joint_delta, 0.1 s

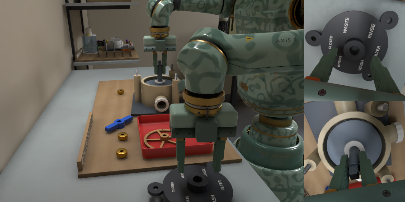R joints 108 10 -97 89 -115 101 142, 491 6 144, 0 0 -100, -100 10 0, 17. L joints 83 73 -78 89 117 -102 -49, 489 481 81, 0 -1 -100, -99 11 0, 57. Torso joints 252. Base. Camera 621 858 372, -11 -92 -37, -99 12 -2

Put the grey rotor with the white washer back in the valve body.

R494499498500497495503483 L500500500499500500500500
